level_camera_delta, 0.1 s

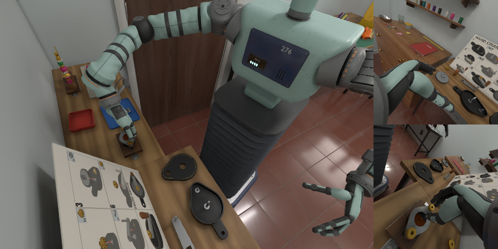R -161 517 392, 0 100 1, 63 1 -78, 24, tips 13 21 104, 20 58 105, 6 58 105. L 341 447 142, -88 45 12, 4 -19 98, 81, tips 13 10 103, 18 -89 104, 3 -89 105. Base. Camera 601, 6 76 65, 100 -8 0

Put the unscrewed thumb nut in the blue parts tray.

R503502490499540501503t500499500i500500500m500500500 L500500500 B500500500
